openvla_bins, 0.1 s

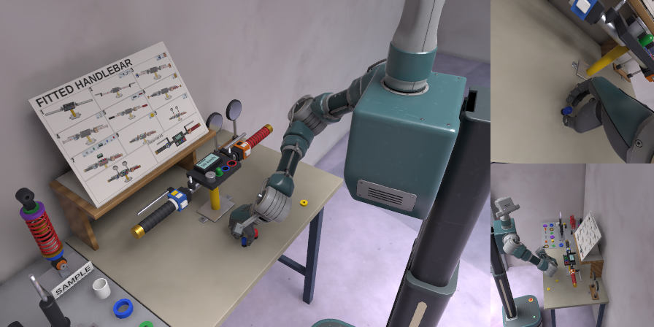R -4 214 1163, 4 78 62, -67 -44 60, 25, tips 15 27 125, 24 67 125, 6 66 126, -10 40 66, -22 39 60. Base. Camera 924, -3 -78 -62

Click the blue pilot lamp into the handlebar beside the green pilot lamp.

128 128 128 128 128 128 37 128 129 128 128 127 128 128 127 128 128 128 128 128 128 128 128 128 128
